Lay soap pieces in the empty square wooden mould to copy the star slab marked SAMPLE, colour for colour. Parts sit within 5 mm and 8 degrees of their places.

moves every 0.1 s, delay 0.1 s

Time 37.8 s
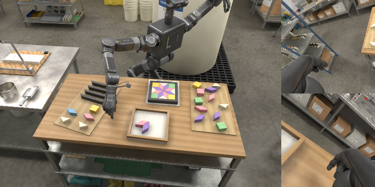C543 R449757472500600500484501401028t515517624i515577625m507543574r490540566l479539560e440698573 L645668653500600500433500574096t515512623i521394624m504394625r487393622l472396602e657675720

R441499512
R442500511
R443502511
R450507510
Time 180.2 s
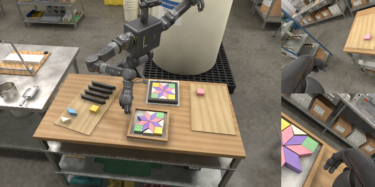C543 R473757479501600499480499402037t515520624i524573625m506573625r490540566l478539559e412715552 L598668658500600500433500574096t515512623i521394624m504394625r487393622l472396602e609675725

R439498495
R439499496500501501500
R440499496500501501500e476494527
R440499496
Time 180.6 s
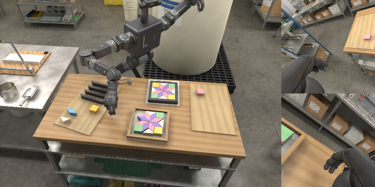C543 R452757478501600499479499402037t515520624i524573625m506573625r490540566l478539559e403712561 L598668658500600500433500574096t515512623i521394624m504394625r487393622l472396602e609675725

R440499495500501500500
R438499495
R439499495
R440498496500501501500
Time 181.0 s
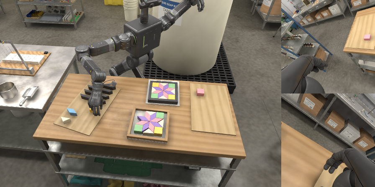C543 R429757476501600499478500402037t515520624i524573625m506573625r490540566l478539559e396710570 L598668658500600500433500574096t515512623i521394624m504394625r487393622l472396602e609675725

R440499496
R440499495
R440499495500501500500
R440499495
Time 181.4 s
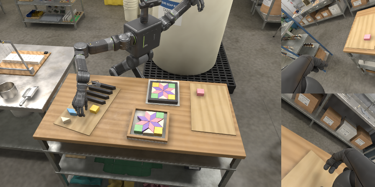C543 R402757474500600500477500403037t515520624i524573625m506573625r490540566l478539559e393709575 L598668658500600500433500574096t515512623i521394624m504394625r487393622l472396602e609675725

R440500496500502501500e501506497
R445504496
R454511496
R469516497
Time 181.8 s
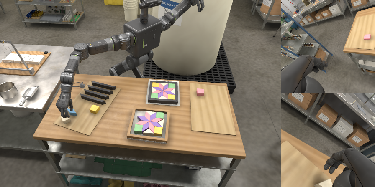C543 R380758473500600500475500403037t515520624i524573625m506573625r490540566l478539559e394711573 L598668658500600500433500574096t515512623i521394624m504394625r487393622l472396602e610675725

R484518498
R496514500
hold
hold
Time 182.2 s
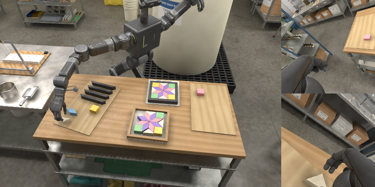C543 R373764472500600500475500403037t515520624i524573625m506573625r490540566l478539559e395712572 L598668658500600500433500574096t515512623i521394624m504394625r487393622l472396602e610675725

hold
hold
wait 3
R503499499
hold
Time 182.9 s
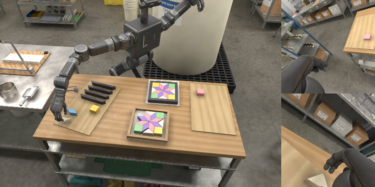C543 R374765472500600500475500403037t515520624i524573625m506573625r490540566l478539559e395712572 L598668658500600500433500574096t515512623i521394624m504394625r487393622l472396602e610675725

hold
hold
R501506500
R501514501500499500500
R501516501
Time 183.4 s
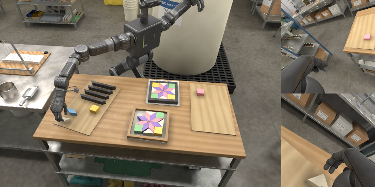C543 R374766472500600500475500403037t515520624i524573625m506573625r490540566l478539559e395712572 L598668658500600500433500574096t515512623i521394624m504394625r487393622l472396602e610675725

R501513500
hold
R502502500
hold
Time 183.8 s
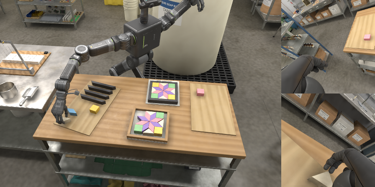C543 R374771472500600500476500403037t515520624i524573625m506573625r490540566l478539559e395713571 L598668658500600500433500574096t515512623i521394624m504394625r487393622l472396602e610675725

Rt500502500i500498500m500497500
Rt500508500i500492500m500491500
R501499500t500511500i500489500m500489500
Rt500502500i500499500m500499500
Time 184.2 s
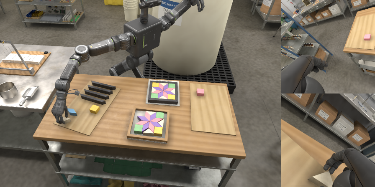C543 R374771472500600500476500403031t515523624i524570625m506569625r490540566l478539559e395712571 L598668658500600500433500574096t515512623i521394624m504394625r487393622l472396602e610675725

Rt500505499i499499499m500499498r500500498l501500498
Rr500500497
Rt501507499i500496499m500496499r500500497l501500497
Rr500500497
